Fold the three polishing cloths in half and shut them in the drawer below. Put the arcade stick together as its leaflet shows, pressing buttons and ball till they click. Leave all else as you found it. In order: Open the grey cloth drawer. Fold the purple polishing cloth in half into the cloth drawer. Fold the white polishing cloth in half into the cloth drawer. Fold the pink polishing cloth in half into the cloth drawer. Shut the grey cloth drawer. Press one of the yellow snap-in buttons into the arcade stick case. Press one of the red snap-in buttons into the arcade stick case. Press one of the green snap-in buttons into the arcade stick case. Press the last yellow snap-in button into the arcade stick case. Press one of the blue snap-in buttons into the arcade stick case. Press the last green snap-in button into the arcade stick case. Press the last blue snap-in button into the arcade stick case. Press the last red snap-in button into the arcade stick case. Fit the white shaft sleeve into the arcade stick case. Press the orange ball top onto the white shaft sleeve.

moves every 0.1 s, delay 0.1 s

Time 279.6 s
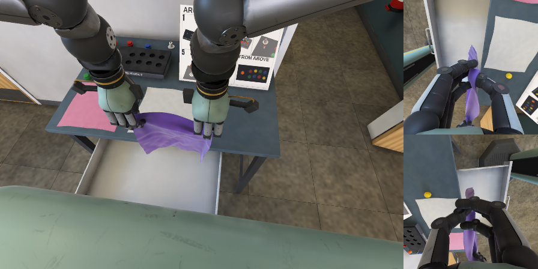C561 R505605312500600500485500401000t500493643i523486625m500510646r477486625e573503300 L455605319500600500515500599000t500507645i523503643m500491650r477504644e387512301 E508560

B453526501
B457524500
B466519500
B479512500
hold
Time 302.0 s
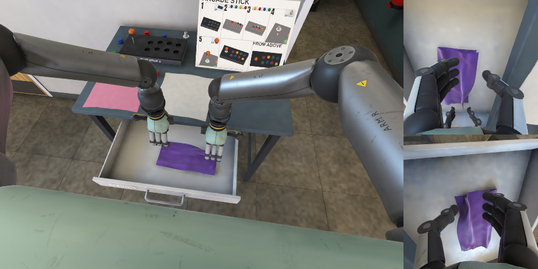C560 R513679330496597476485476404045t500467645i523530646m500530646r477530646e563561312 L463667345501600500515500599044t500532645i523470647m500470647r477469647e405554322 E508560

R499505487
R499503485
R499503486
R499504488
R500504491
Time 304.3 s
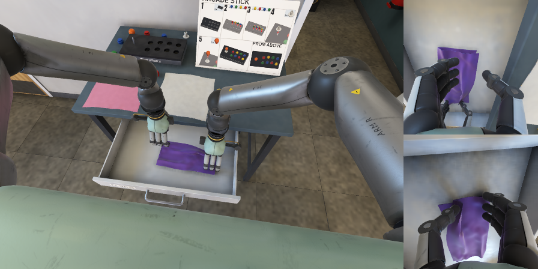C560 R512685323496597476485476404043t500470645i523530646m500530646r477530646e564565311 L463667345501600500515500599044t500532645i523470647m500470647r477469647e405554322 E508560

R502501506t500497500
R502501506
R502501506t500496501
R502501506t500495501
R501501506
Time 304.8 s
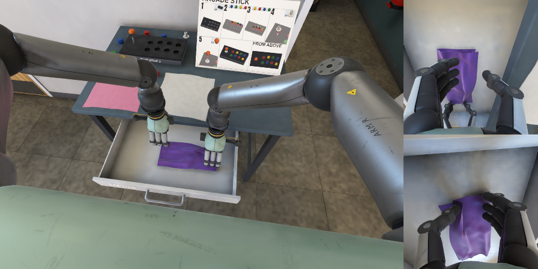C560 R512685327496597476485476404043t500470644i523530646m500530646r477530646e562566312 L463667345501600500515500599044t500532645i523470647m500470647r477469647e405554322 E508560

R501501505t500495501
R501501503t500494501
hold
Rt500494502
hold
R502501499500500500500
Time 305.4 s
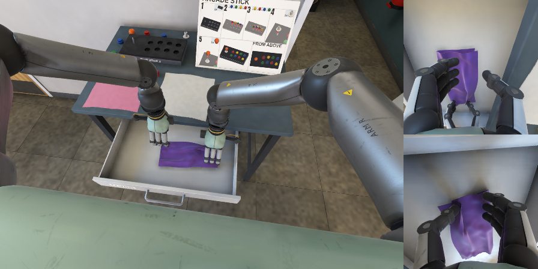C560 R512685330496597477485476404044t500468645i523530646m500530646r477530646e561566312 L463667345501600500515500599044t500532645i523470647m500470647r477469647e405554322 E508560

R502502499502500500500
R501503498504500499500
R501503497504500499500
R501503498505500499500
R501503498505501500500t500495501
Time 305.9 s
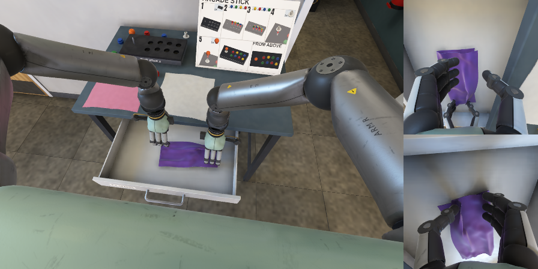C560 R512685329498599484485484402044t500468645i523530646m500530646r477530646e562565312 L463667345501600500515500599044t500532645i523470647m500470647r477469647e405554322 E508560

R501503498505500500500
R501503498505500499500
R501502498505500499500
R501502498505500500500
R501502498505501500500t500496500
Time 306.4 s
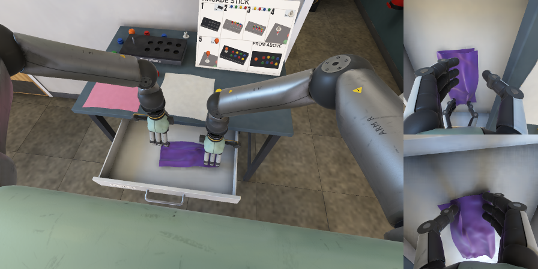C560 R512686329499600494485494401046t500466646i523530646m500530646r477530646e565564312 L463667345501600500515500599044t500532645i523470647m500470647r477469647e405554322 E508560

R501502498505501499500t500497500e504506498
R501502498504500499500
Rt500499500
Rt500505499i500498500m500498500r500498500
Rt500509498i500496499m500496499r500496499
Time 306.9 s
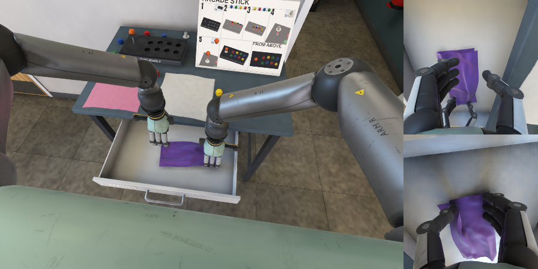C560 R512687329500600500485500401047t500465645i523530646m500530646r477530646e566566311 L463668345501600500515500599044t500532645i523470647m500470647r477469647e405554322 E508560

Rt500510498i500495499m500495499r500495499
hold
Rt500502500i500499500m500500501r500499500
R501500497t500491501i500509501m500509501r500509501
R501500496t500479502i500520501m500520501r500520501
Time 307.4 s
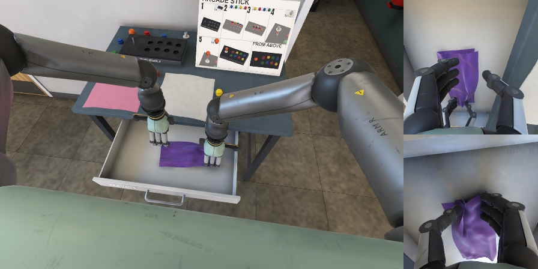C560 R512687328500600500485500401038t500472644i523527646m500528646r477528646e566566311 L463668345501600500515500599044t500532645i523470647m500470647r477469647e405554322 E508560

R500500496t500476501i500522500m500522500r500522500
R500500497t500477500i500520500r500516500
R500500497t500482499i500511500
R501500496t500487499i500504500
R501500496t500491499i500499500
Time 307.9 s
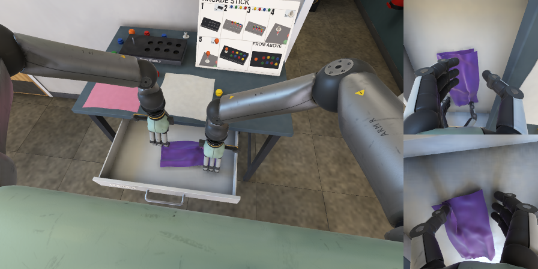C560 R512687327500600500485500401085t500447645i523551647m500549646r477549647e566566311 L463668345501600500515500599044t500532645i523470647m500470647r477469647e405554322 E508560

R500499496t500495499
R500499496t500498500
R500500496t500501500
R500500496t500503501
Rt500504501
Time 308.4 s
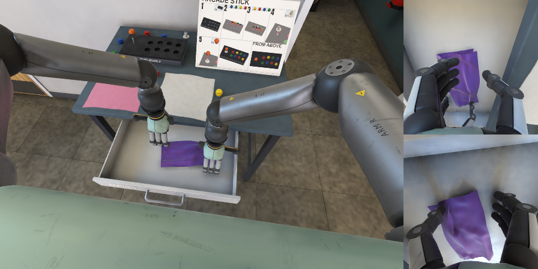C560 R512687325500600500485500401090t500441644i523550647m500550646r477549647e566566311 L463668345501600500515500599044t500532645i523470647m500470647r477469647e405554322 E508560

Rt500505501
Rt500506501
Rt500506500
Rt500505500
Rt500504500
Rt500503500
